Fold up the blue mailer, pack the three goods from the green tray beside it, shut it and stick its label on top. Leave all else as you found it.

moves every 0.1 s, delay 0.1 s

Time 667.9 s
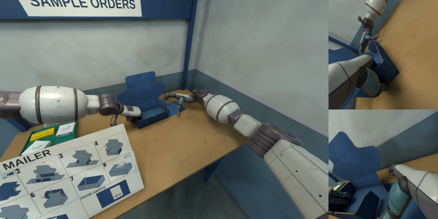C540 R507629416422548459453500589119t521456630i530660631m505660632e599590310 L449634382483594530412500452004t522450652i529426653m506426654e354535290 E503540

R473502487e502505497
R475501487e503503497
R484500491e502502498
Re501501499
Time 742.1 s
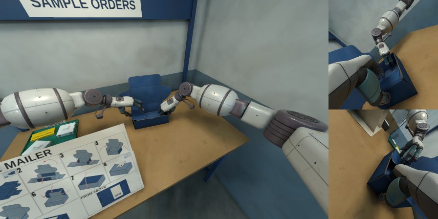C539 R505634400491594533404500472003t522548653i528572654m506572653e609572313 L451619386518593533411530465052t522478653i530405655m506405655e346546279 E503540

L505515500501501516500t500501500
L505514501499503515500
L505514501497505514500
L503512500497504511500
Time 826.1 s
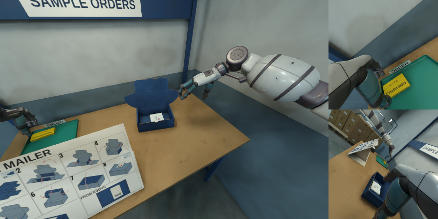C540 R542582379476596516404479479119t521486652i530624655m506631654e642554291 L309624351493600495554500416069t521487653i529398655m506397654e328541219 E503540

L500523500
L500519500
L500516500
L501510500
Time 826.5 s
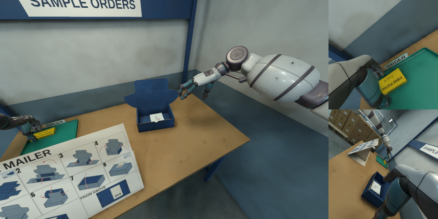C540 R542582379476596516404479479119t521486652i530624655m506631654e642554291 L309633351494600496554500416069t521487653i529398655m506397654e328542222 E503540

hold
hold
hold
Li501500499
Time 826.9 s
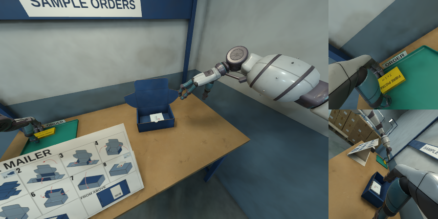C540 R542582379476596516404479479119t521486652i530624655m506631654e642554291 L309634351493600496554500416069t521486653i530397654m506397654e328542222 E503540

hold
Lt500498500m500501500
Lt500494500i500504500m500505500
L499500501t500491500i500508500m500508500
Lt500489500i500511500m500510500
L499501501t500501500i500503500m500502500
L499501501t501491499i500506500m500502499
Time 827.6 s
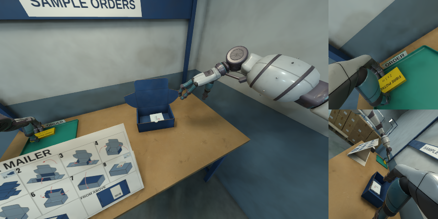C540 R542582379476596516404479479119t521486652i530624655m506631654e642554291 L309634351494600496554500416053t521478653i530405654m506405654e328542222 E503540

L499501501t502478496i500512498m500505498
Lt503467493i500518497m500510498
L499501501t502470493i499518497
Lt502469493i499522496m500512498
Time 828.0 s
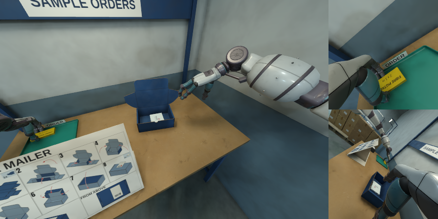C540 R542582379476596516404479479119t521486652i530624655m506631654e642554291 L309634351493600496554500416048t522475653i530406654m506406654e328542223 E503540

L499500501t502470492m500513497
L500491500t503469492
L500480500t503469492i500520496m500511497
L500464500t503470493
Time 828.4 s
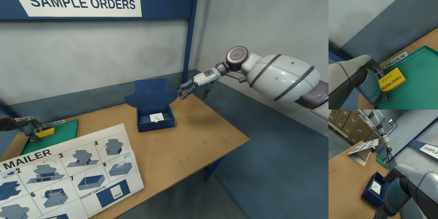C540 R542582379476596516404479479119t521486652i530624655m506631654e642554291 L309632351493600496554500416048t521475653i529407654m506407654e328541221 E503540

L502453500t502471493i500519496m501510498
L509447499500502500500t502472493i500518496
L519450499500505500500t502473494
L535462499500510500500t502474494i500517497m500509498
